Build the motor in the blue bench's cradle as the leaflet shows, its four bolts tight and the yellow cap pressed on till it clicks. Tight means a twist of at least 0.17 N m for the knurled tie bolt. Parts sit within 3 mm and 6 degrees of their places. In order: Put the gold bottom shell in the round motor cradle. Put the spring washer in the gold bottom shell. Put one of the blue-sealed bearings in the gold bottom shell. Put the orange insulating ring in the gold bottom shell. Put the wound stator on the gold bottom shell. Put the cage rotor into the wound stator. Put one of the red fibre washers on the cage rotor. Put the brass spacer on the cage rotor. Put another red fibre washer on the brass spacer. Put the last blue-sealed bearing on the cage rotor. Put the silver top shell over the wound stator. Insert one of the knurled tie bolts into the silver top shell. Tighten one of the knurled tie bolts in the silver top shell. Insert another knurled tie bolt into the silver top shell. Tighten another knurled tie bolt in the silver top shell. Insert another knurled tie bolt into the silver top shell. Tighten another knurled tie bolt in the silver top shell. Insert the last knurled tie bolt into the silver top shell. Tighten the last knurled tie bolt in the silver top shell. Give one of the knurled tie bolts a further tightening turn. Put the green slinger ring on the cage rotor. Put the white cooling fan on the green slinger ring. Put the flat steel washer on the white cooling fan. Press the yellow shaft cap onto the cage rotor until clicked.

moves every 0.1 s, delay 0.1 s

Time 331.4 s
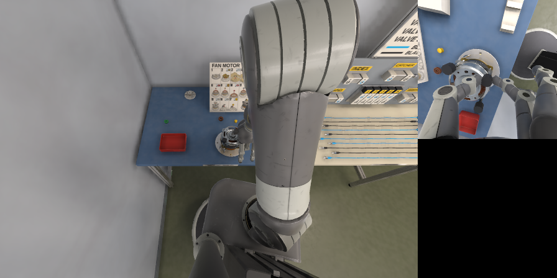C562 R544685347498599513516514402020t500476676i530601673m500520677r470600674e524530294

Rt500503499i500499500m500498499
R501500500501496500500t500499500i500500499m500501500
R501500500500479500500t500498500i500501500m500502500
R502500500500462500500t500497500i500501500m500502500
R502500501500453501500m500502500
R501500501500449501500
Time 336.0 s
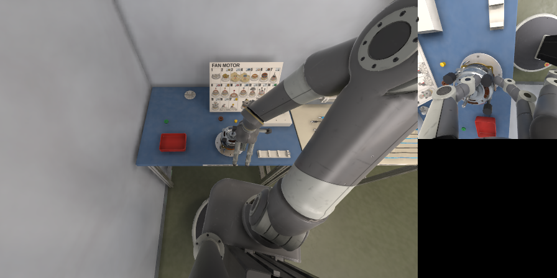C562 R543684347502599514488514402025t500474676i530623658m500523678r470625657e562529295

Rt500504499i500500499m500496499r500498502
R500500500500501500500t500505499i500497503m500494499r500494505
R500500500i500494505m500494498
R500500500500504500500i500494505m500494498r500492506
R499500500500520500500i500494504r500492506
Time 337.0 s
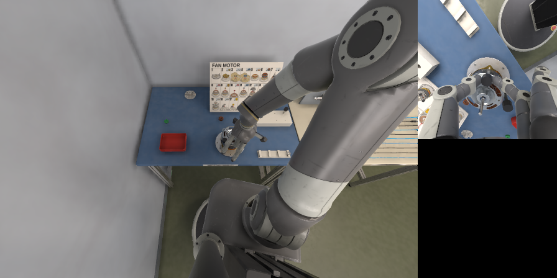C562 R543684347506600506427508432020t500476676i530607671m500520677r470607670e558529298

R503500501492526516500
R503499500494531514500
R501500500498541508500i500501499r500499501
R499500499500549503500
R499500498500553501500
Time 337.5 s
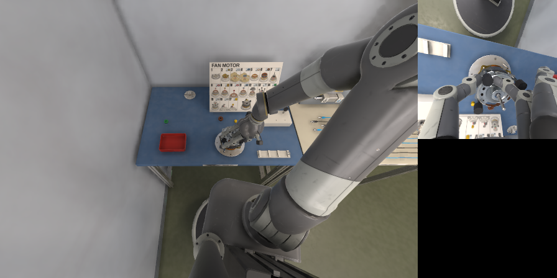C562 R543684347484599497403484482020t500477676i530610669m500521678r470601673e569532298

R499500499500552500500
R499500499500549500500
R498500499501545500500
R499500500501539500500
R499500500500533500500
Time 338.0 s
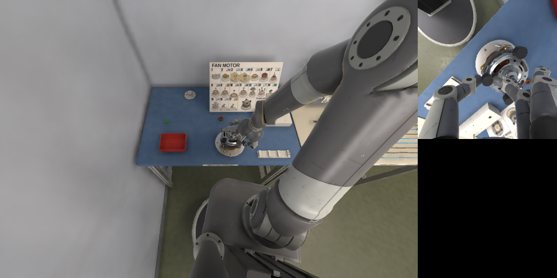C562 R544684347489599513437483576020t500477676i530606671m500520677r470600674e557528294

R498500500500531500500
R498500501500531500500
R499500501500530499500
R499500501500530499500e477500500
R498500501499533500500
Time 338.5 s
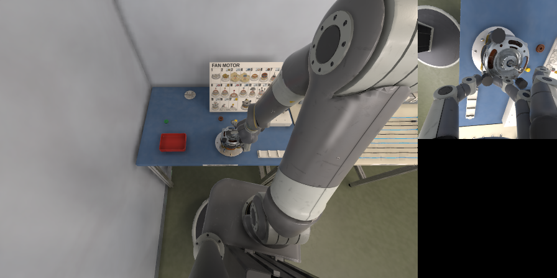C562 R544684347497599516488484598020t500477676i530606671m500520677r470600674e544527294

R499501502496540501500
R500501503491545503500
R502501504484544510500
R503501504482538515500
R503501503488521511500
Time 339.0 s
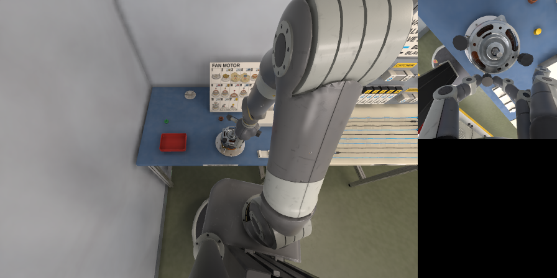C562 R544684348500600501566500576020t500477676i530606671m500520677r470600674e537529299

R501500502496506504500
Rt500506498m500497500
hold
Rt500508497i500506496m500492498r500502499
Rt500515494m500483493r500503498
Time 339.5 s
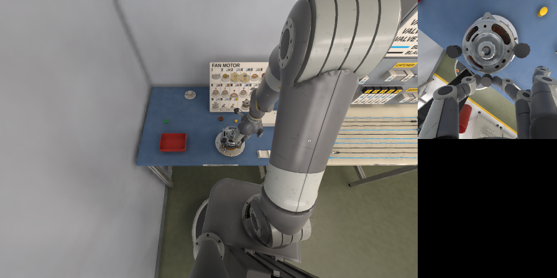C562 R544684348489599492579513560021t500475676i530606671m500520677r470600674e540532304

R500500500500500500500t500522491i500504497m500473488r500501500
Rt500522491i500500499r500497502
R500500501500500501500t500522491i500499501m500473488r500495503
Rr500495502
R501500500500506500500i500502498r500496502
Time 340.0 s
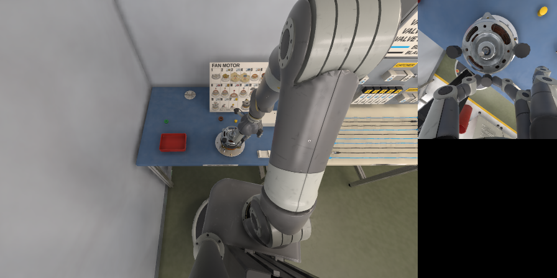C562 R544685348489599492579514560018t500477676i530606672m500518677r470599674e540532304

R501500500500526500500
R501500499500545500500
R501500499500554500500e490497493
R500500498500557501500
R500500498500557501500
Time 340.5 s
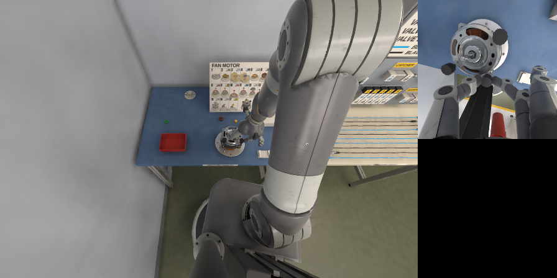C562 R544685348486599500599514505018t500477676i530602674m500518677r470595676e537531301

R500500498500552500500
R500500499500531500500
hold
hold
R500499500500503501500
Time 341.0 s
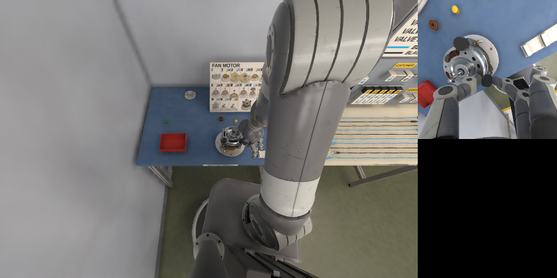C562 R544685347489599509578514439018t500477676i530602674m500519677r470595676e533529298

R500500500500521500500
R499500499500536500500
R499499499500526500500
R500500500500510501500
hold
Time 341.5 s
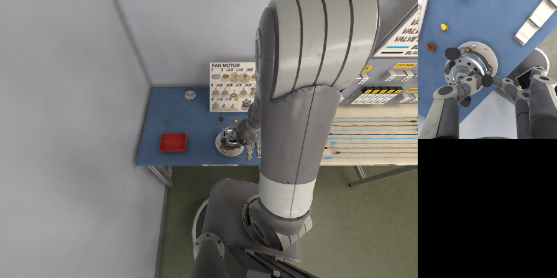C562 R544685347493599512553513416018t500477676i530602674m500519677r470595676e529529296

hold
R500500500500521500500
R499500500500538500500
R499499500501528500500
hold
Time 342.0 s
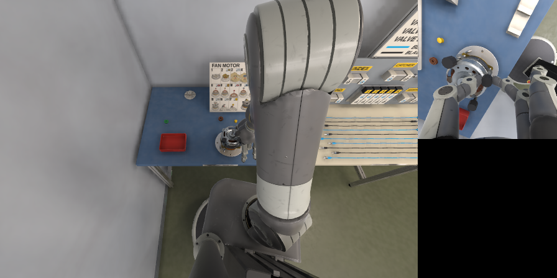C562 R544685347496599513526513404019t500477676i530602674m500519677r470595676e524530295

R499500500
hold
hold
Rt500511496i500503498m500485495
Rt500499500i500501500m500499500
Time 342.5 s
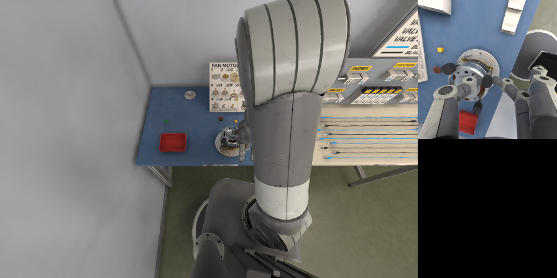C562 R544685347498599514518514403018t500477676i530602674m500519677r470595676e523530295

R499500500500499500500t500498500m500501500
R499500500500496500500t500497500i500501499m500502500
R499500500500479501500m500502500
R501500500500461501500t500498500r500502499
R503500501500452500500i500502499m500501500r500505497
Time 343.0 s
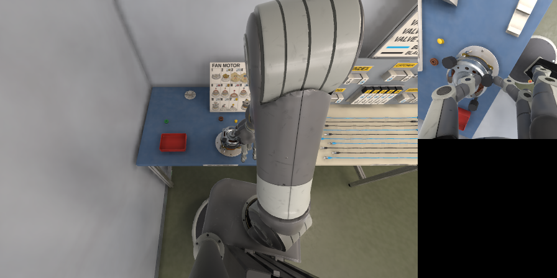C562 R544685347494599513539514409025t500474676i530602674m500522677r470595676e526530295

R502500502500450500500i500507496r500511494
R500499501500449501500i500508495r500510494
R501499501500448501500i500512491m500501501r500514492
R501500502500448500500i500507495m500502501r500514491
R500500502500451500500i500514489r500513491
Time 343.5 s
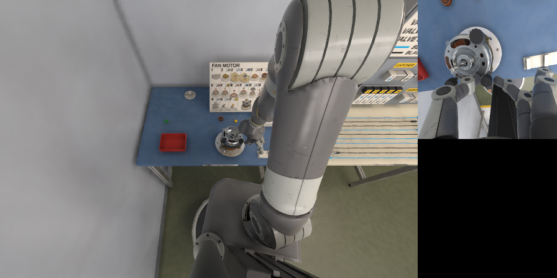C562 R544685347486599503597514482027t500473676i530610669m500524678r470611668e536530299

R500500501500469500500m500501500r500509493
R501500500500489500500r500506495
Ri500504496r500504496
hold
hold
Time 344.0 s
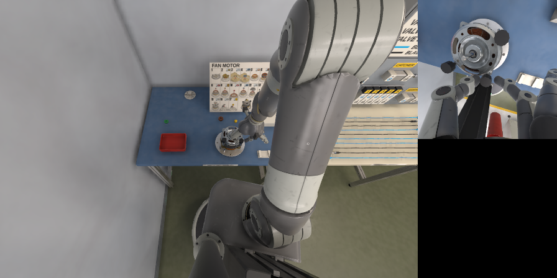C562 R544685348487599498597514520029t500473676i530622659m500525678r470622659e539531302

R500500500i500504497m500495500r500502499
hold
R500500500500501500500m500495500
Rm500495500
R500500500500502500500t500507498i500499501m500492497r500499501
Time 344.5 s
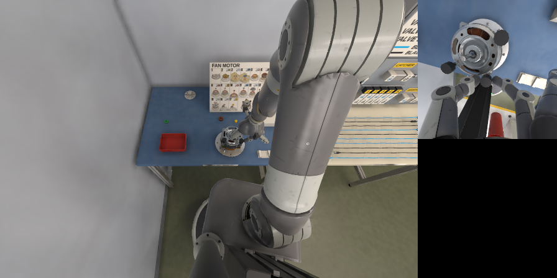C562 R544685348487599498597514518024t500473676i530624657m500520678r470625657e538531302

Rt500515495i500494505m500481492r500496504
Rt500522492i500493506m500471486r500492507
R500499500500501501500i500492506m500471486r500491507
Rt500521492i500492506m500470485r500492507
R500499499500503500500t500520492i500492506r500492506
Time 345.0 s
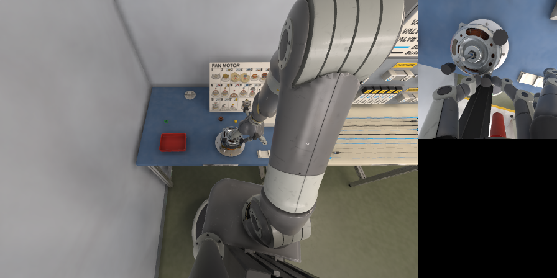C562 R544685348486599498598514516019t500476675i530618663m500518677r470618663e539531302

R500499499500512500500i500492505r500492505
R500499498500520500500i500492505r500492505
R501499498500515500500i500492505r500494504
Ri500492505m500470486r500493504
Ri500492504r500495503
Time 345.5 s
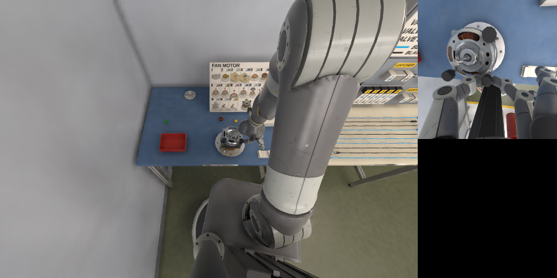C562 R544685347486599501599514496018t500476675i530606671m500518677r470606671e538530300

hold
R500499500i500496502m500471486r500498501
Ri500496502
hold
hold
Ri500499500r500498500
